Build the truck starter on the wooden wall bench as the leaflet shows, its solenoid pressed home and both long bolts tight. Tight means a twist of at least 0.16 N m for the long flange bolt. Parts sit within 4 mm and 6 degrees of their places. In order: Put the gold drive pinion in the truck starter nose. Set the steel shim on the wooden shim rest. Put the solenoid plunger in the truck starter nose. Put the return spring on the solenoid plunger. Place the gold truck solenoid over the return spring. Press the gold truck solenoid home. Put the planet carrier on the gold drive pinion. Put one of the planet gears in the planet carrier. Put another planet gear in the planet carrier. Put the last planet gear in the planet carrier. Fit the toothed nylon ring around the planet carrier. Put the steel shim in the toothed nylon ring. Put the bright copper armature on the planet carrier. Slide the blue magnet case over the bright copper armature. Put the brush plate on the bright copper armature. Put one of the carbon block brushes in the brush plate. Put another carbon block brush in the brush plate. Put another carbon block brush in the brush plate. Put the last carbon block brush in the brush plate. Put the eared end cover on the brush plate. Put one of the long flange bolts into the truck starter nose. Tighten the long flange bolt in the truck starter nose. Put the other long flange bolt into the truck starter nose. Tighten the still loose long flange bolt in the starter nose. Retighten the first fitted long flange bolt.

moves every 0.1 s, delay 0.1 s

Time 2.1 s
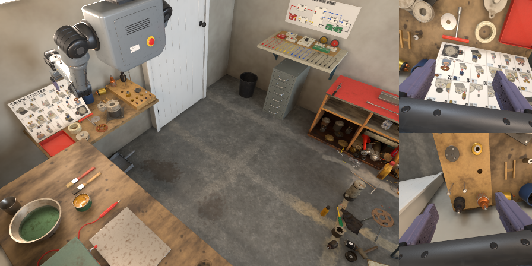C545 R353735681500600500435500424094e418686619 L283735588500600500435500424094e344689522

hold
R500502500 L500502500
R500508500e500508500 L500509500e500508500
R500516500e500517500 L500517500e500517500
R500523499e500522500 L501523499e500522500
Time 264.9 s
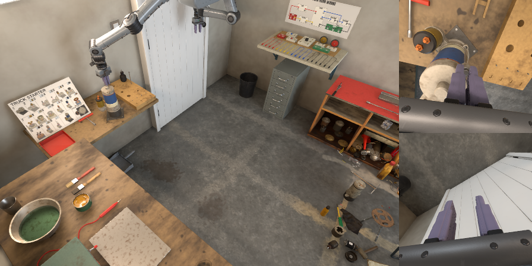C545 R500738811500600500413500451034e570683757 L337754623500600500559500581009e401649631

hold
L499500500500500500510
L499500500500500501509
hold
hold
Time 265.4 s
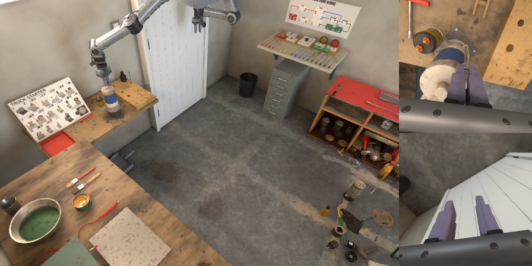C545 R500738811500600500413500451034e570683757 L337754623500600500559500581009e401649630

hold
hold
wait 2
L500493500
L501487501
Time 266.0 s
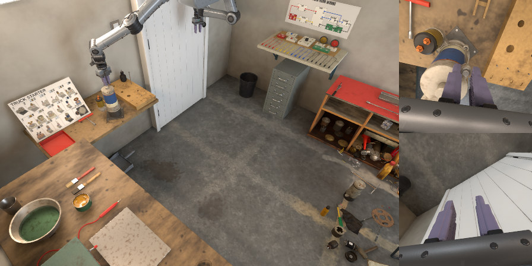C545 R500738811500600500413500451034e570683757 L337753623499600500559500581018e401648629

L507487507499502500500
L515491517500505499500
L525493527500508499500
L531493535500509500500e523495478
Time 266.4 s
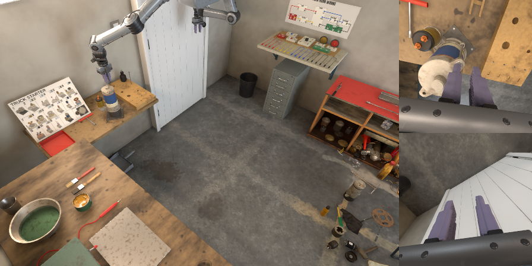C545 R500738811500600500413500451034e570683757 L340749627500600500562501578018e405646624

L536494539500510500500e523497481
L536493540501511500500e518498486
L535493540501512500500e514499490
L535493540500512499500e511500493
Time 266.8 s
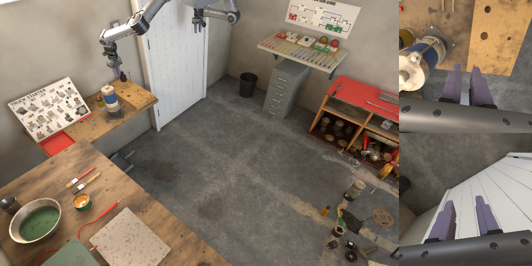C545 R500738811500600500413500451034e570683757 L354745643499600499573501568018e415644615

L536493540500511499500e508502496
L535493540501511500500e506503499
L536494539500511500500e503505501
L535493540500511499500e494500503
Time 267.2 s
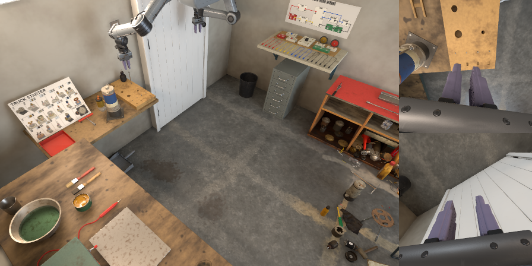C545 R500738811500600500413500451034e570683758 L372742663499600500585501552018e419645614

L534493540501511499500e488497506
L533493537500511500500e485497508
L529495531500509500500e485499509
L521495524500507499500e487501509
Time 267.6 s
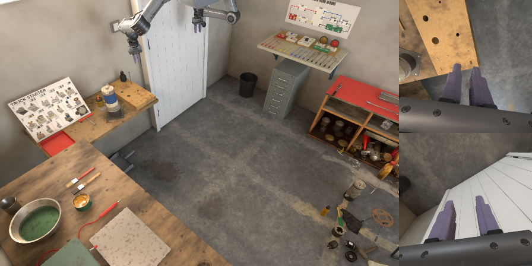C545 R500738811500600500413500451034e570683758 L387739680499600499593501537018e413644617

L511497512e493502506
L503499504e498500500
L501501500e500499499
hold
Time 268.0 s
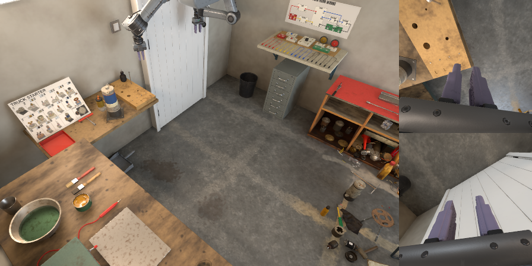C545 R500738811500600500413500451034e570683758 L391738685500600499594500533018e411644618

hold
hold
B500503500
B500508500
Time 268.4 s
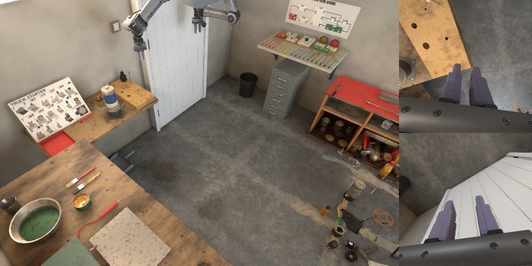C545 R500738811500600500413500451034e570683757 L391738685500600500594500533018e411644618

B500514500
B500520500
B500525500
B499530500
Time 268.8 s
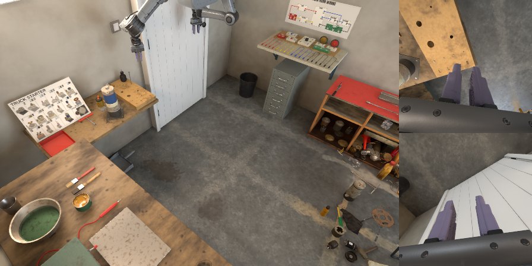C545 R494738804500600500413500451034e565683751 L386738678500600500594500533018e405644612

B499536500
B499541500
B500545500
B500548500
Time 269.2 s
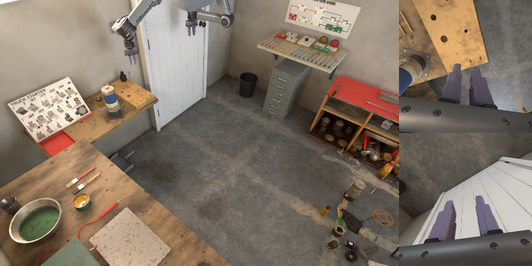C545 R483738791500600500413500451034e553683737 L374738665500600500594500533018e394644598

B499552500
B499557500
B499561500
B500563500
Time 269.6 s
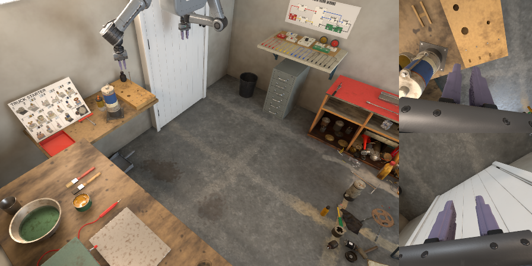C545 R467738772500600500413500451034e537683718 L358738646500600500594500533018e378644579

B500565500
B499568500
B499570500
B499571500
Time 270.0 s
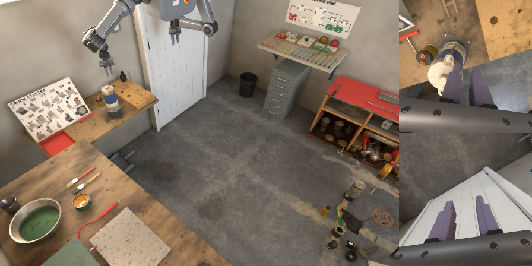C545 R450738752500600500413500451034e523683701 L341738626500600500594500533018e363644562

B499572500
B499572500
B499572500
B499572499
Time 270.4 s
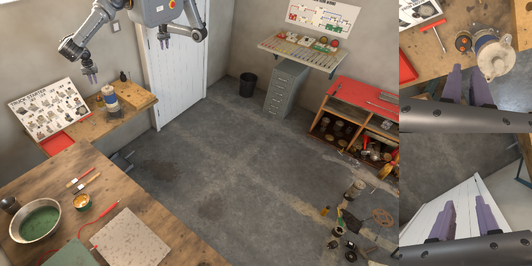C545 R427738724500600500413500451034e497683671 L318738598500600500594500533018e338644532

B499572499
B500570500
B500568500
B499566500
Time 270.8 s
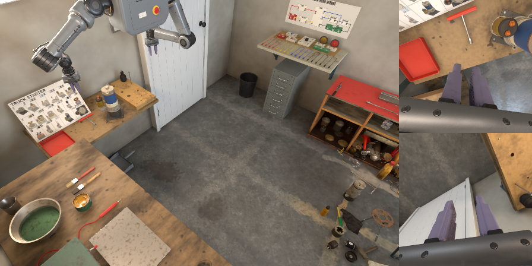C545 R409738703500600500413500451034e482683653 L300738577500600500594500533018e322644514

B499564500
B499561500
B499557500
B499553500
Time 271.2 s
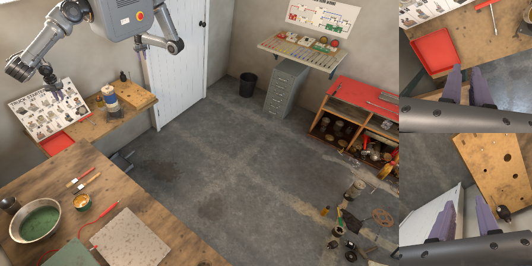C545 R391738682500600500413500451034e463683631 L282738556500600500594500533018e304644492

B500550500
B500546500
B499541500
B499535500
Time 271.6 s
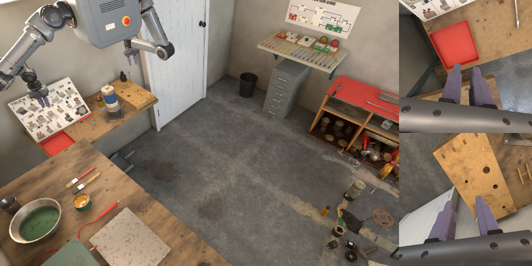C545 R375738664500600500413500451034e446683610 L267738538500600500594500533018e286644471

B500530500
B500525500
B500520500
B500515500
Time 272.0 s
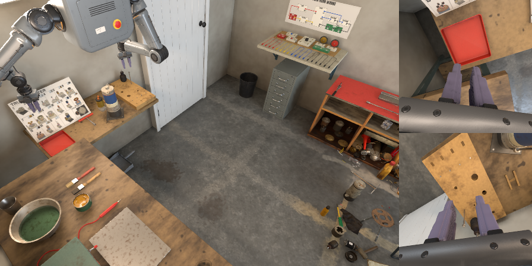C545 R368738655500600500413500451034e440683603 L260738530500600500594500533018e280644464

B500509500
hold
hold
hold
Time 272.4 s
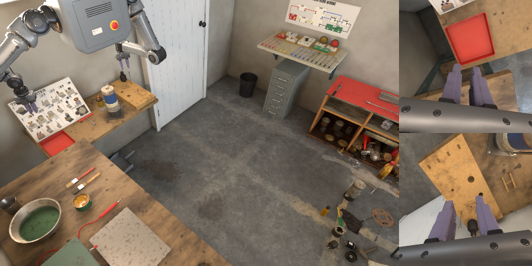C545 R366738653500600500413500451034e437683600 L258738527500600500594500533018e277644461

hold
hold
hold
R497510515500497500492
R494520530500495500500
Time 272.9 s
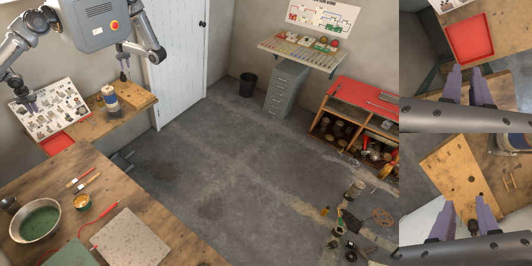C545 R367738653500600500413500451034e437683600 L258738527500600500594500533018e277644461

R490525538500494501500
R491528541501493501500
R491529542501492500500
R491529544501492500500
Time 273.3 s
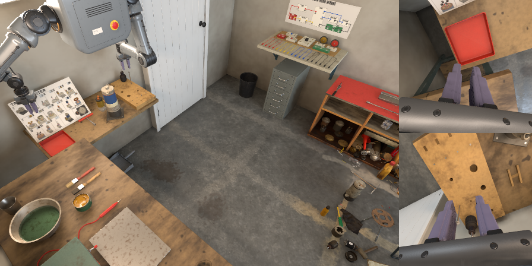C545 R363750671499600500418499442026e415689601 L258738527500600499594500533018e277644461

R491528545502492500500
R491528543501492501500
R492525538501494501500
R493520532501495500500
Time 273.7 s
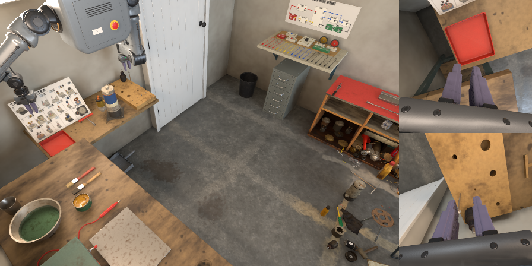C545 R359763690498600500426499433026e399691613 L258738527500600499594500533018e277644461

R496515523501496500500
R498509515501497500500
R499505507
R499503505
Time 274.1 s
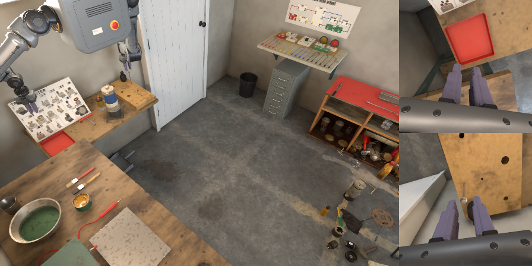C545 R357769698498600501430499429026e395691619 L258738527500600499594500533018e277644461

hold
hold
hold
R500507500501497500500
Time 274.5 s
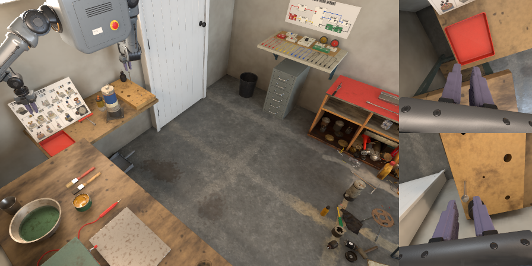C545 R356769699498600501430500429026e395691620 L258738527500600499594500533018e277644461

R500513500501494501500
R500514500
R500511500500499500500
R500507500
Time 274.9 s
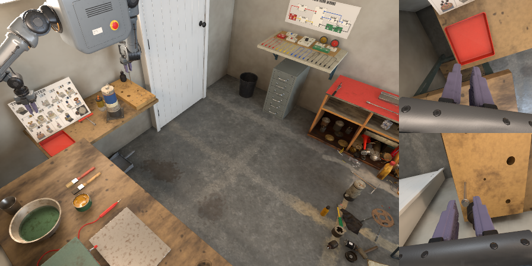C545 R356774699497600502433500425026e394690621 L258738527500600499594500533018e277644461

hold
hold
R500499500500500500473
hold
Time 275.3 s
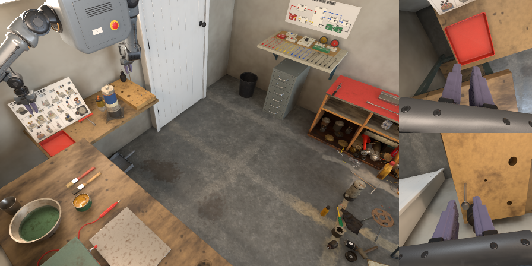C545 R356775699498600502434500425026e394690621 L258738527500600499594500533018e277644461

R500500500
hold
hold
hold
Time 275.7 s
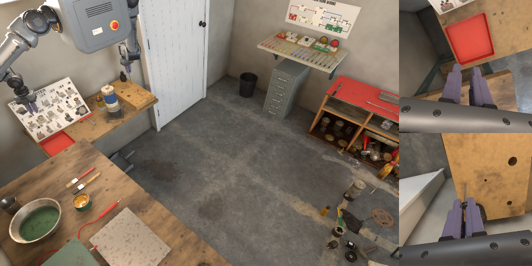C545 R356775699498600502434500425009e394690621 L258738527500600499594500533018e277644461

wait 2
R500490500
R500480499
R501476495
R501475490500501500500
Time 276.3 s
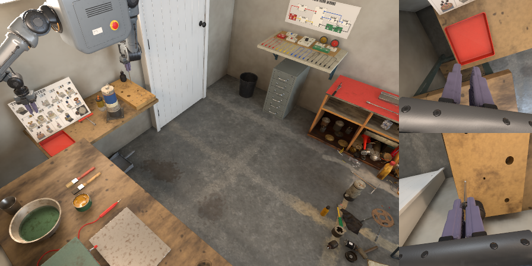C545 R357770699498600502434500425009e395691620 L258738527500600499594500533018e277644461

R501475476500504500500
R501475463500506500500
R501475455499507500500
R501473455499508499500
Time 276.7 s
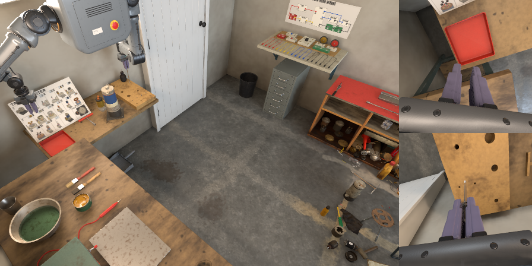C545 R357757684498600502428500431009e406691608 L258738527500600499594500533018e277644461

R501473456499508499500
R501473455499507500500
R501473454499507500500
R501474455499508500500
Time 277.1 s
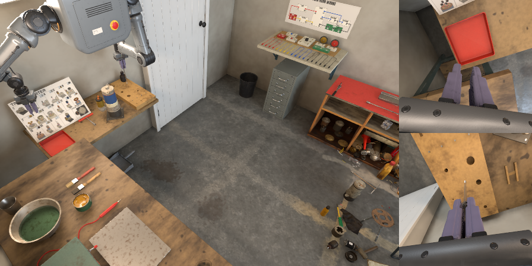C545 R357744664498600502420500439009e424688603 L258738527500600499594500533018e277644461

R501474456500508500500
R500473455500507500500
R501473455499507500500
R501473455499507500500
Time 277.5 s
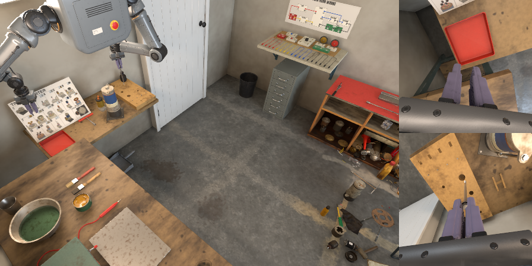C545 R358734647499600503415500448009e438684609 L258738527500600499594500533018e277644461

R501474455499507500500
R500474455499508500500
R497475454499508499500
R493477455499508499500
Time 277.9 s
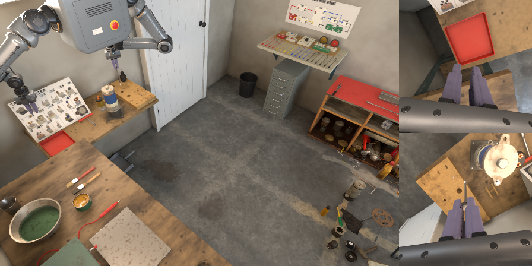C545 R358721624499600502409500459009e446678631 L258738527500600499594500533018e277644461

R485482455499508500500
R479487456499508500500
R475493462499507500500
R475498470500505500500
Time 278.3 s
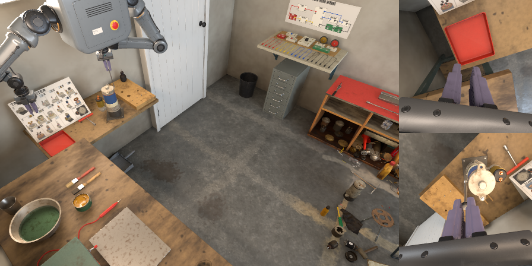C545 R352715607500600501405500469009e436682635 L258738527500600499594500533018e277644461

R480500479500504500500
R487500488
R493500493499501500500
R496500496500501500500
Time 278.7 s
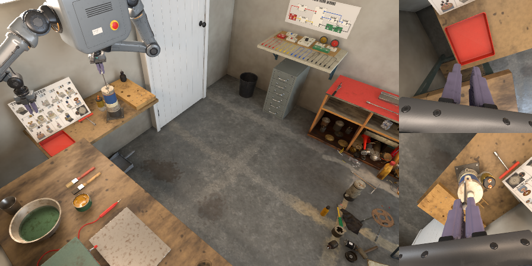C545 R344715599500600500404500474009e424687631 L258738527500600499594500533018e277644461

hold
R499500500
hold
hold
R499502500
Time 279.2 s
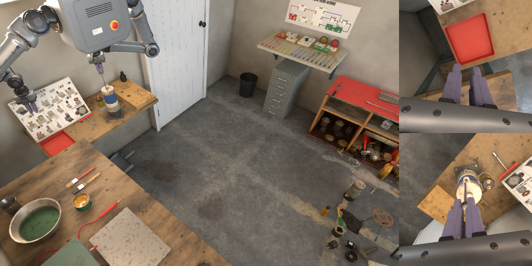C545 R343715598500600501403500474009e423687631 L258738527500600499594500533018e277644461

R498504499
R498504498
R498502499
R499501500
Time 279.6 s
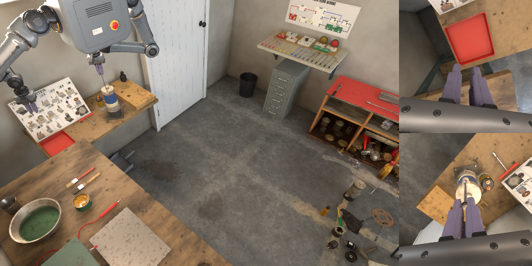C545 R343716598500600501403500474009e422688631 L258738527500600499594500533018e277644461

hold
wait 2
R500501500
R500503500
R500504500
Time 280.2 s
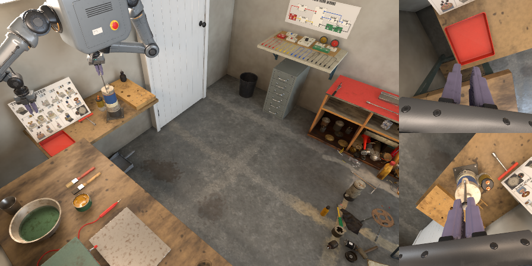C545 R343717598500600501403500474009e422688631 L258738527500600499594500533018e277644461

R500504500
R500503500
hold
hold
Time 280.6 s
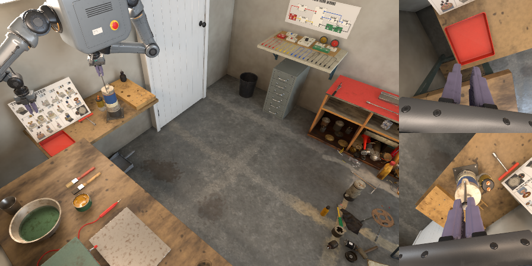C545 R343718598500600501403500474009e423687631 L258738527500600499594500533018e277644461

hold
R501506502498500501500
R502514504497500501500
R502523503498500501500
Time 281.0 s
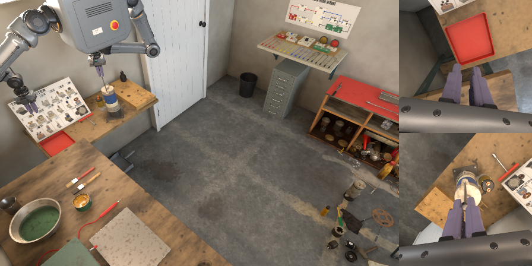C545 R343720598499600499403499474009e424687630 L258738527500600499594500533018e277644461

R500530501
R500535499
R500538499
R500538500
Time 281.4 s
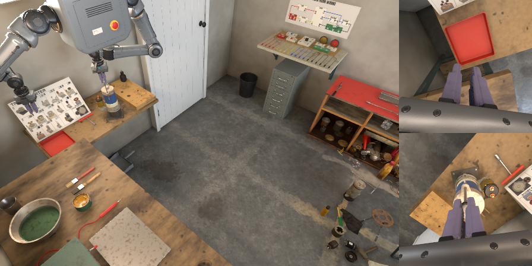C545 R343734599499600498403499474009e429686627 L258738527500600499594500533018e277644461

R499536500
R500527499
R500517500
R500511500
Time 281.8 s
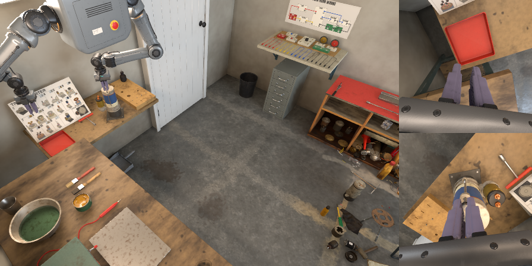C545 R343749599499600498403498474009e430686622 L258738527500600499594500533018e277644461

R500506499
hold
R500500500
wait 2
R500502500
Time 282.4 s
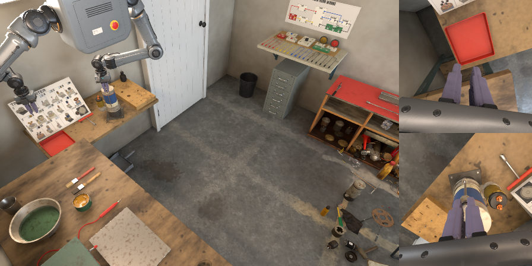C545 R343751598499600498403498474009e431686622 L258738527500600499594500533018e277644461

R500505501500500499500
R500506501
R500505500
hold
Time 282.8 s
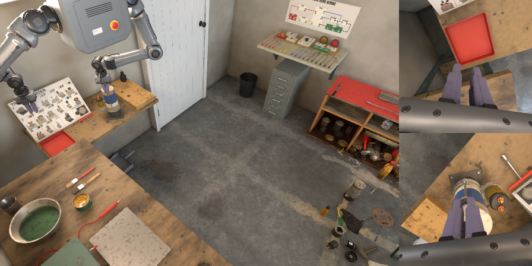C545 R343753599500600498403499474009e430687621 L258738528500600499594500533018e277644461

hold
hold
R499500500500500500510
R499500500500500500509
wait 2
R500500500500497500500
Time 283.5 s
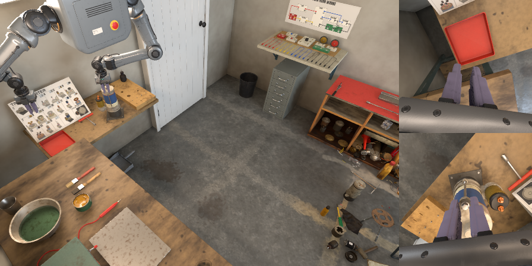C545 R343753599500600498403499474018e430687621 L258738527500600499594500533018e277644461

R501500500500479501500
R501500500500460501500
R500500500500452501500
R499500500500450501500
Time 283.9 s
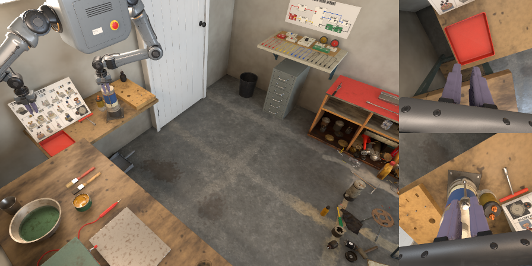C545 R343753599499600498422498438018e431686620 L258738527500600499594500533018e277644461

R500500500500450501500
R501500500500451501500
R500500500500451501500
R500500500501451501500
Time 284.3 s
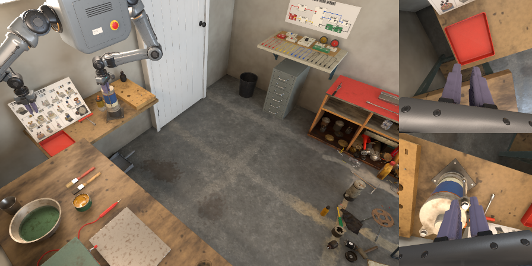C545 R343753599499600498496498400018e430687618 L258738527500600499594500533018e277644461

R500500500501451501500
R500500501500451501500
R500500499500450501500
R500500499500450501500
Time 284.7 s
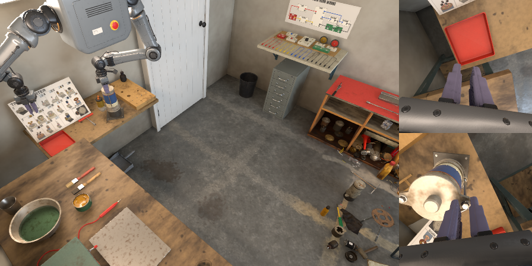C545 R343753598499600498566499425018e428687618 L258738527500600499594500533018e277644461

R499500501500451500500
R500500500500451500500
R500500499500451501500
R500500500501451501500
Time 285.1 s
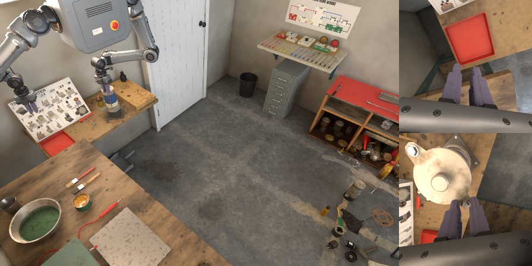C545 R343752598500600498600500491018e424689615 L258738527500600499594500533018e277644461

R500500501501451501500
R500500500500451501500e494501497
R500501500500450501500e499499498
R500501500500450501500e500500498
